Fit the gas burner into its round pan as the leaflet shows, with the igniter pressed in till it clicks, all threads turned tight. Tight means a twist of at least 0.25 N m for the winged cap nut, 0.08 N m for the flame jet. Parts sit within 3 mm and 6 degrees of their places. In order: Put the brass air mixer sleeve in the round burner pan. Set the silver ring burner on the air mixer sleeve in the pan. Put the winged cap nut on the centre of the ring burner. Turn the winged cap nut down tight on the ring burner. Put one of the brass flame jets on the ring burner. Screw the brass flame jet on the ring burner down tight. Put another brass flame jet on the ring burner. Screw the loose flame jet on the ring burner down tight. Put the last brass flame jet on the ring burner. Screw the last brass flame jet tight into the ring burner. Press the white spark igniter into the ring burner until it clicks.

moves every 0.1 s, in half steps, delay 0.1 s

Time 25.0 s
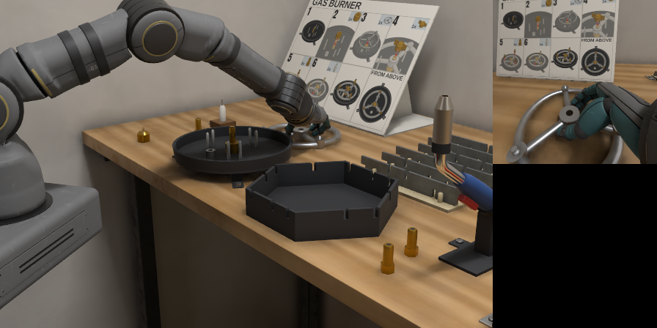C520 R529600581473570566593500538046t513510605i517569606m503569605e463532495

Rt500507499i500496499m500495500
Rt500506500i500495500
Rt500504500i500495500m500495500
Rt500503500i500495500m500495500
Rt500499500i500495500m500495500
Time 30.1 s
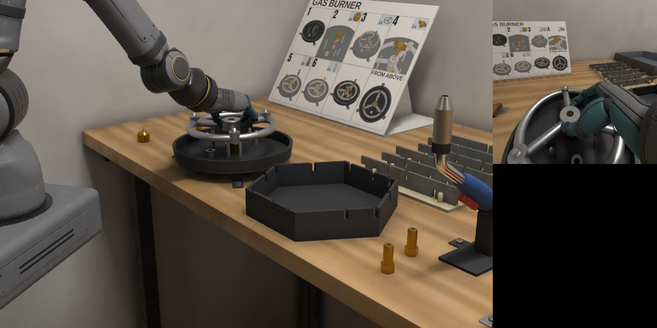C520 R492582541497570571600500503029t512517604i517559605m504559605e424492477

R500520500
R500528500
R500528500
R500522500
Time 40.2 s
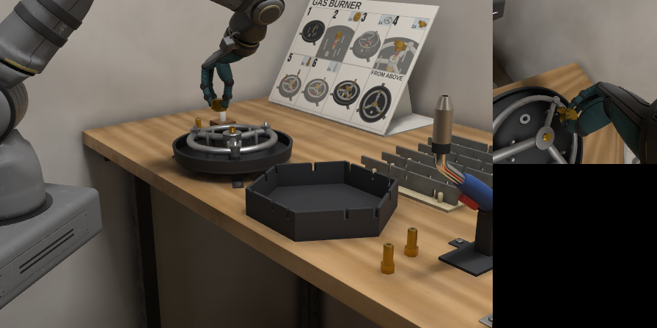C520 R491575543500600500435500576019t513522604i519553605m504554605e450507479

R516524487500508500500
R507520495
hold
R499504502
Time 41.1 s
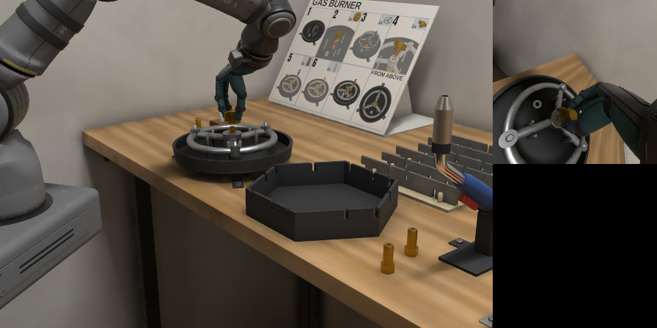C520 R492579541500600500437500578019t513522604i519553605m504554605e451508479

R496504502
R496508502e504504495
R499514502e507506495
R499516502e507506495
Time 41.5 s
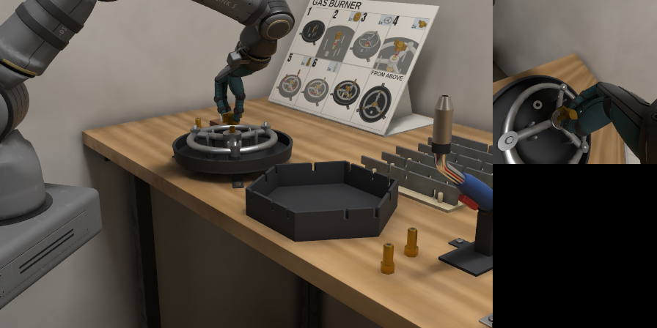C520 R492580541500600500438500578019t514522604i517553605m503554605e452508478

R499512502
R499508502
hold
hold
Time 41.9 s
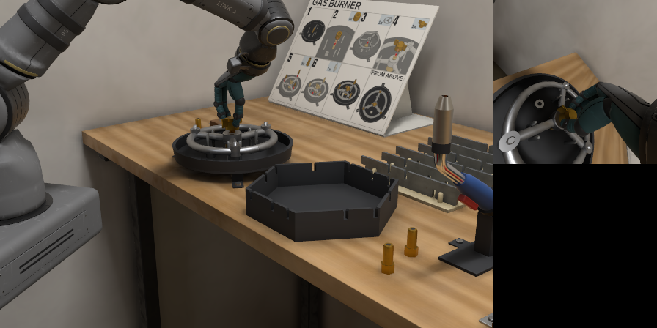C520 R492582541500600500437500578019t515522604i517553605m503553605e452509478

hold
R502500501500520500500t500519494
R502500501500542500500
R500500503500574500500
R500500503500596500500
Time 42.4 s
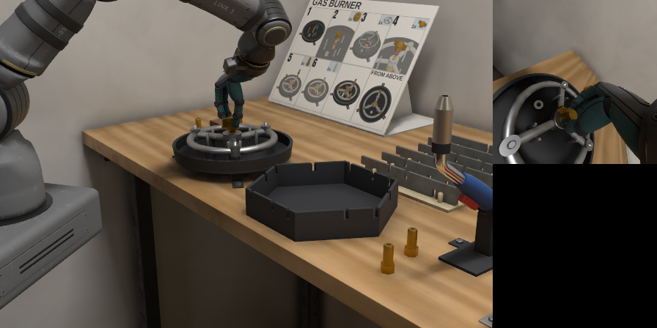C520 R492582542500600500455500589019t514522604i517553605m503553605e448505476

R502500501500610500500
R503500503500616500500
R504500501500616500500
R503500500500614500500
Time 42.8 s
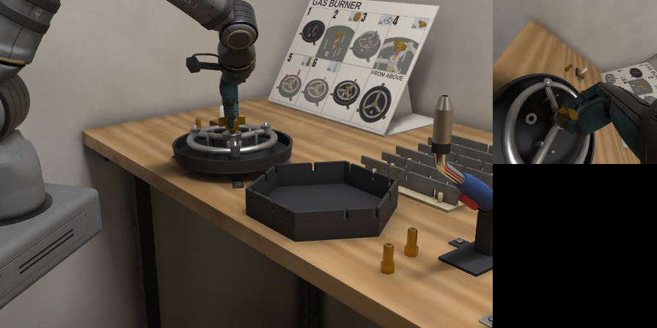C520 R492582542500600500521500598019t513522604i517553605m503554605e434496476

R503500500498600499500
R503500500500586500500
R503500500500574500500
R503500500500570500500
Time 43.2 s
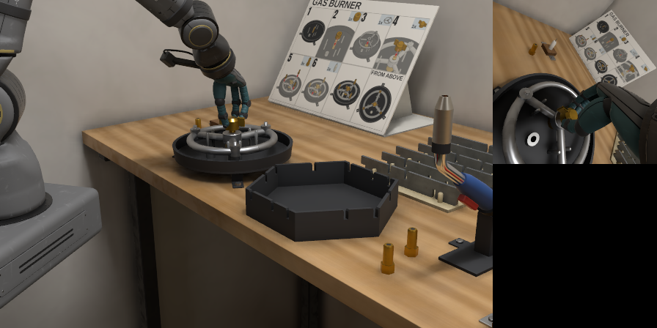C520 R492582542500600499566501576019t513522604i517554605m503554605e424493481

R501500498500568500500
R503500500501558498500t500510498i500494499m500497499
R503500500501540498500t501500500i500499500m500499500
R503500500498522499500t501499500i500501500m500501500
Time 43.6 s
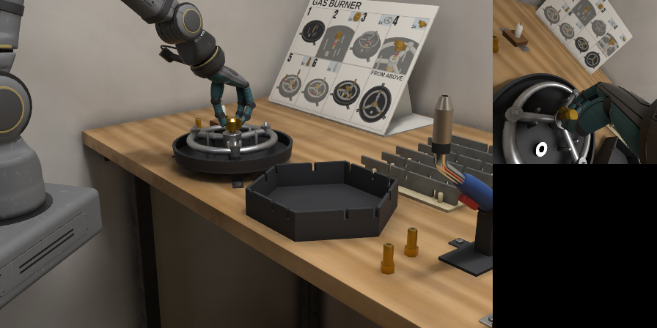C520 R492582542500600500590500544021t512521604i518554605m503555605e419492486

Rt501499500i500502500m500501500
R501500498500504500500t501498500i500502500m500502500
Rt500498500i500502500m500503500
Rt500492500i499509500m500509500
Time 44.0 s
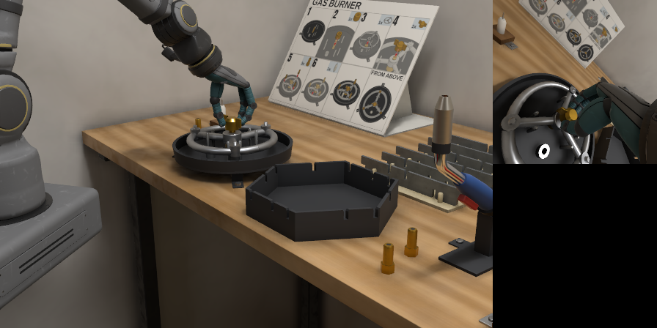C520 R492582542500600500591500540025t513519604i518557605m503557605e419492487

Rt500488500i499515500m500513500
Rt500491500i500512500m500511500
R500498506i500506500
R501498511501500498500
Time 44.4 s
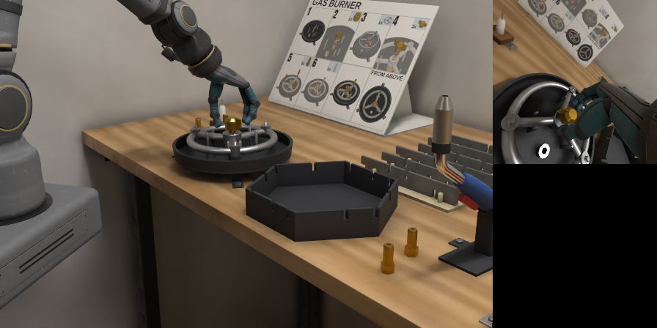C520 R492582542500600500592500540049t513509604i517570606m503570605e419492487

R503496521501498496500
R508494528502498494500
R514492530504496493500
R521494531505496491500
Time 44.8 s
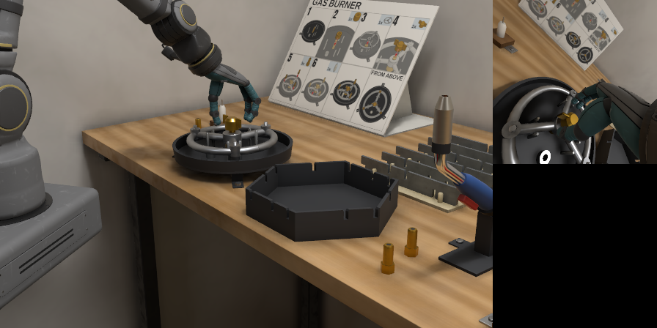C520 R493581545503600501591497541050t513508604i517571606m503570605e419493489

R528494526505496488500
R536496520506496487500
R540496508506496487500
R542498494505496491500
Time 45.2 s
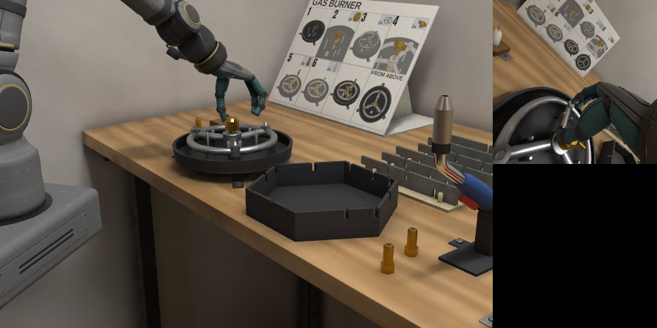C520 R498580550509599504590490543053t513505604i517571606m503570605e420494493

R537500479502496494500t499505501
R527500465501496498500
R511500457500494500500t494505500
R495500454
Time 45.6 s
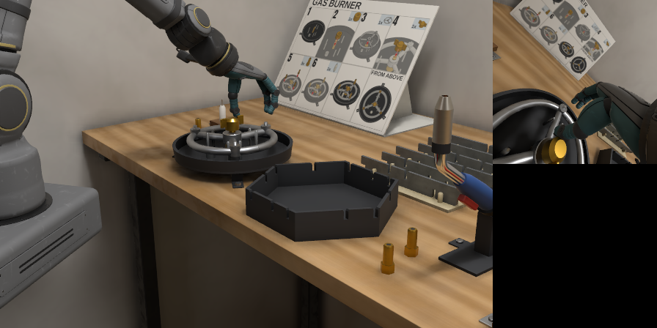C520 R504580546512599507588486545048t517511605i517571606m503570605e423494490

R478502461500494500500t493500499
R465502473t493496500
R458502488500494500500t494494500
R455502504t497493500
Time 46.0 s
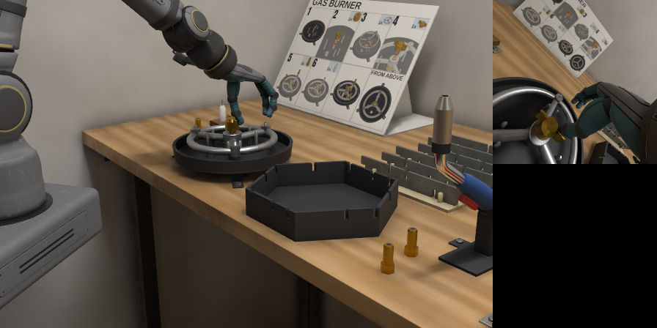C520 R500580541512599507587486547044t511514605i517571606m503570605e419492486

R462502520499494502500t499493500
R472502536t502493500
R488502542500496500500t503494500
R501502545500496500500t505495500
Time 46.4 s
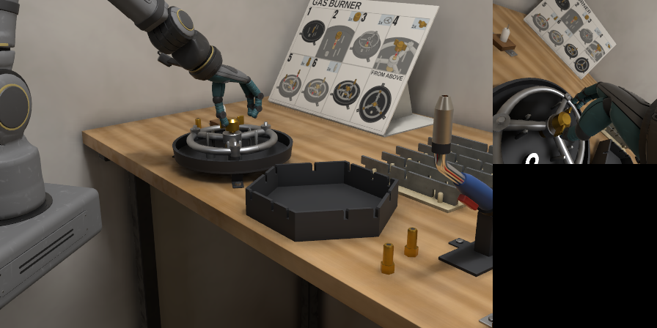C520 R494580545511599507585487550051t507507604i517571606m503570605e417492487

R519500540500496500500t506497500
R532500530500496500500t507500500
R541500517500494500500t506503500
R544498501t505506500
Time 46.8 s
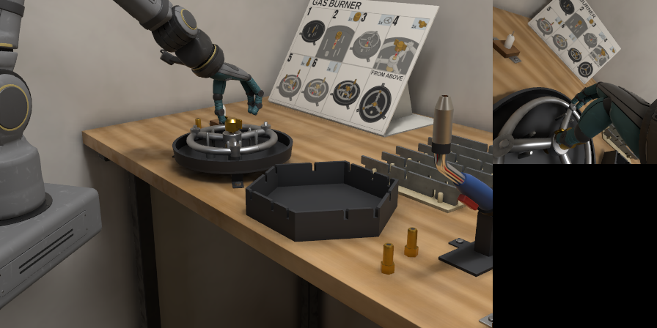C520 R497581550511599507584487552057t512501604i517571606m503570605e421494490

R540500484501496498500t503507500
R532500469501496498500t499507500
R517500459500494500500t495507500
R502500454t493504500
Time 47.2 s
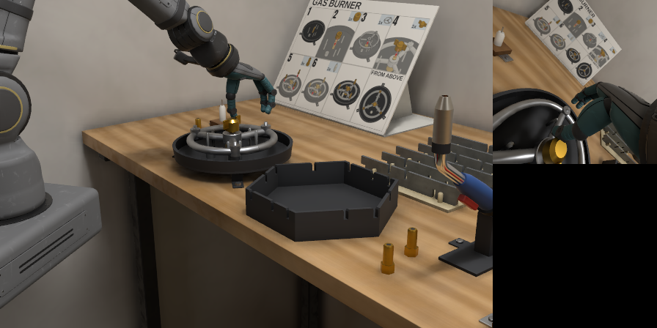C520 R503580548512599508583486555050t520509604i517571606m503570605e426494487

R484502457500494500500t491501500
R469502466t491496501
R459504481500494500500t492493501
R454504498t495491500
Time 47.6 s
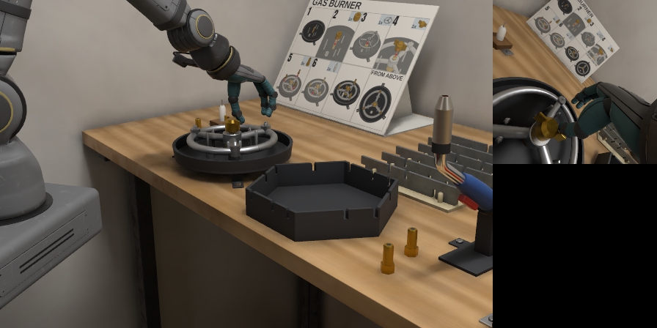C520 R500580541511599508581486557043t512515604i517571606m503570605e423492481

R460504516499494502500t498491500
R468502531t501492500
R482500540500496500500t502494500
R496500544500496500500t504496500
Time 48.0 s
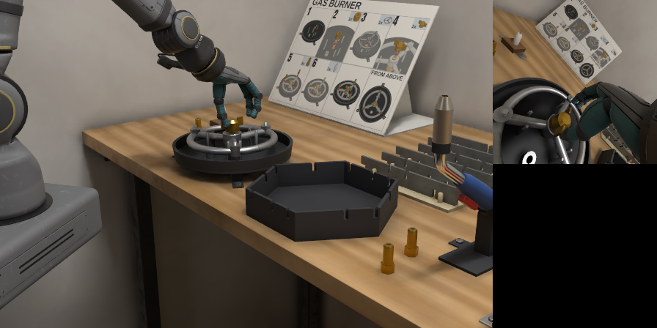C520 R493581545511599508579486560052t507506604i517571606m503570605e420492483

R512500542500496500500t505498500
R528500535500496500500t507500501
R539500522500496500500t507503501
R544500506500494500500t506505501
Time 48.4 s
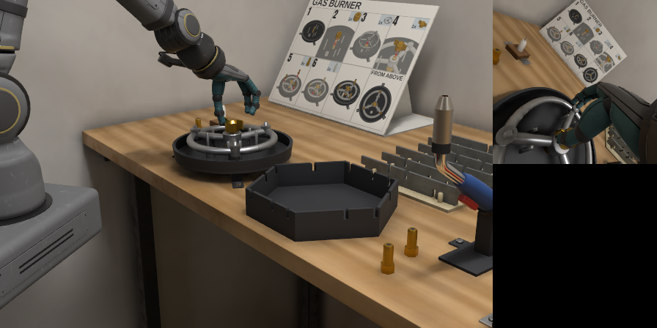C520 R496581551510599508577487562058t512500604i517571606m503570605e425494486

R542500488t503508500
R536500473501496498500t500509500
R522500461501496498500t495509500
R509500455498494499500
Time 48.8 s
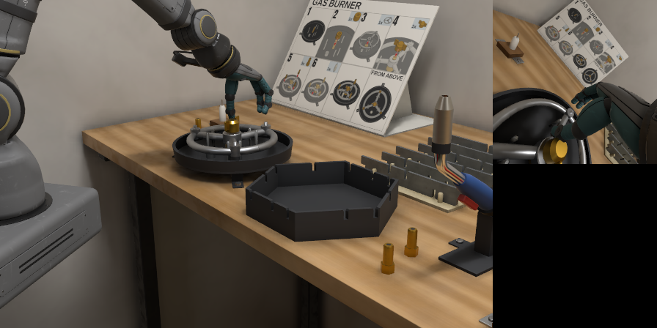C520 R502581549510599509576486563050t521508604i517571606m503570605e430495482

R491502455498494499500t491501500
R474502462500494500500t490497500
R461502478500494500500t491493500
R457504492t494491500
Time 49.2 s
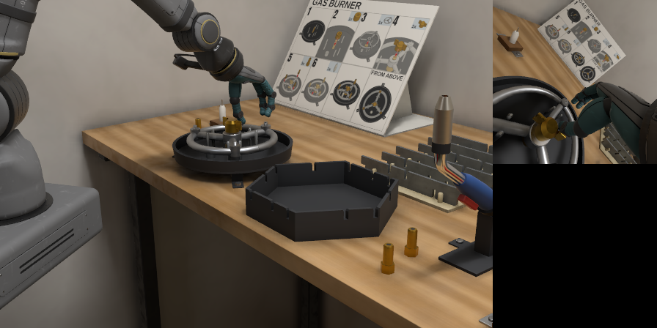C520 R499581542511599509574486566042t511516604i517571606m503570605e428493476

R457504511499494502500t497490500
R462502526t500490500
R476500537500494500500t502492500
R491500545t504495500
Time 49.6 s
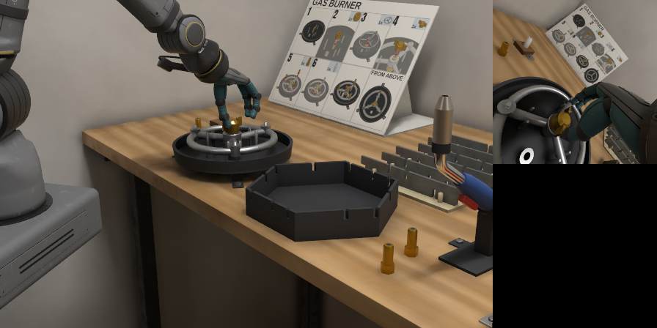C520 R493581544510599509572487568051t507507604i517571606m503570605e425492477

R509500542500496500500t506497501
R523500538500496500500t507500501
R536500525500496500500t507503501
R542500512500496500500t506506501
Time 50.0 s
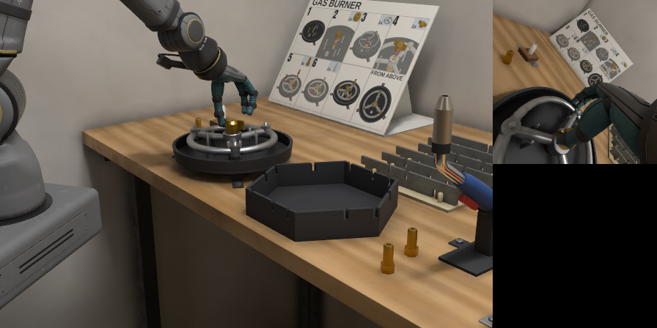C520 R495581551510599509570487570058t511500604i517571606m503570605e429494481

R544500495500496500500t503509500
R539500478500496500500t500510500
R528500464500494500500t495509500
R514502456499494502500t493506500
